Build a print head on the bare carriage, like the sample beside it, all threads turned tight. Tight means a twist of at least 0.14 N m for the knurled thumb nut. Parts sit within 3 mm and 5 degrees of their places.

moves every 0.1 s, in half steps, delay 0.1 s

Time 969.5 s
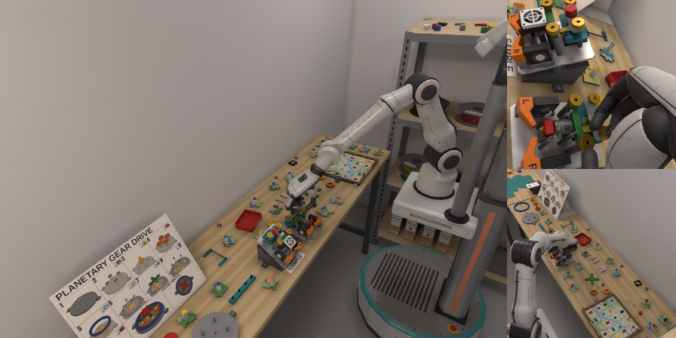C532 R536732522501600500403501477016t521537657i525588656m509562605r486557594l470555585e652611547

R533496493t506512496
R534496513t504510496
R517498523t500502499
R500498528t498497501
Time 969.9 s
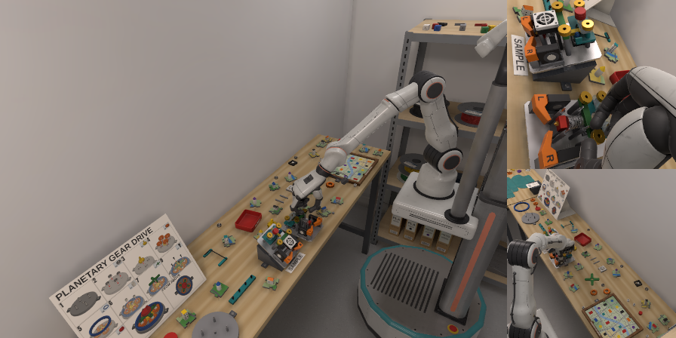C532 R540732523500600500403500477006t527549653i524591657m509562605r486557594l470555585e656609547

R499500532t498496502
R490500522i501495499
R470500506
R467500490
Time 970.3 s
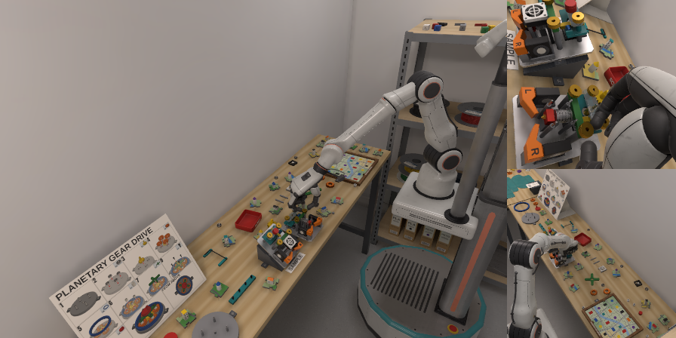C532 R536732527501600500403501478008t525545655i525587656m509562605r486557594l470555585e652610548

R486498480i499500500
R501496475i499502501
R507498471t504507498
R518500475t506509498i500501500
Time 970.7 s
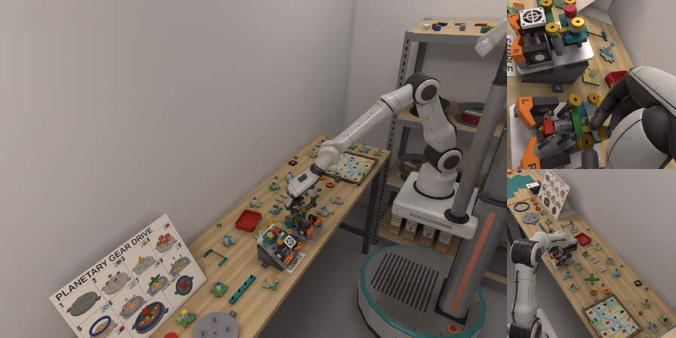C532 R536732523501600500403501477016t520537656i525587657m509562605r486557594l470555585e652611547

R533500491t506512497
R534498513t504509498
R519496524t501502500
R500498528t499497501
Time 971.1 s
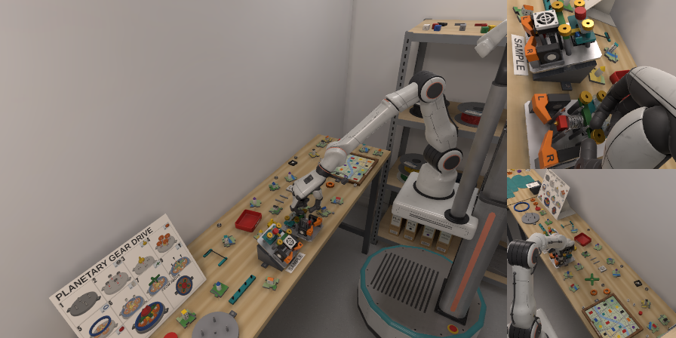C532 R540732523500600500403500477007t527549654i525591658m509562605r486557594l470555585e656609547

R497500531t498496501
R490500522i500495498
R470500506t499499500i500494498
R467500490i500497499
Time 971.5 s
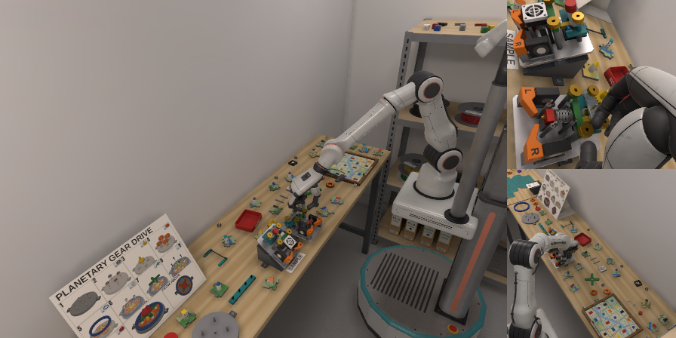C532 R536732527501600500403501478008t525545655i525588656m509562605r486557594l470555585e653610548

R486498480i500500501
R503498474
R507500469t504506499
R518500475t507509498i500501500
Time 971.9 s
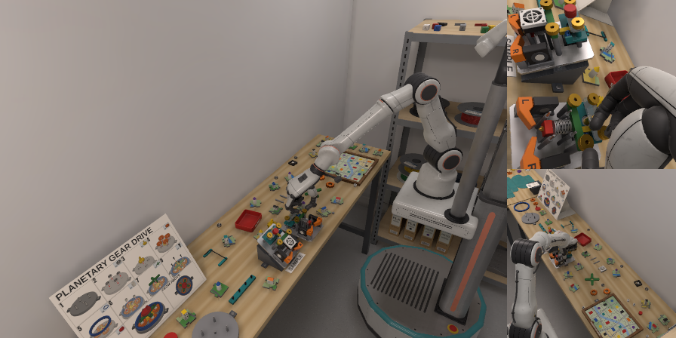C532 R536732523501600500403501477016t520537656i525588657m509562605r486557594l470555585e652611547

R535498492t507511497
R534498513t504509497
R517498523t500502500
R500498528t498498501
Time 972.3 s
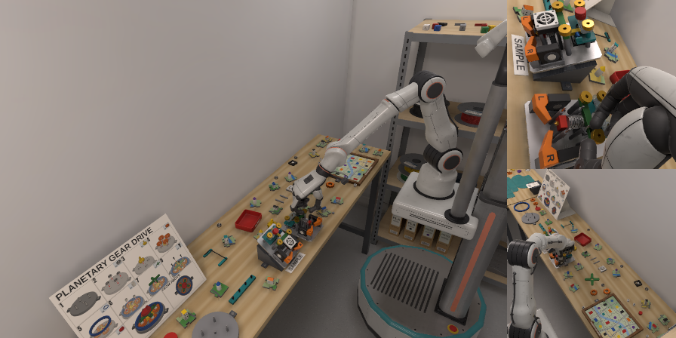C532 R540732523500600500403500477007t527549654i525591658m509562605r486557594l470555585e656609547

R497500531i500496499
R489500524i500495498
R470500506t499499500i500494498
R467498490
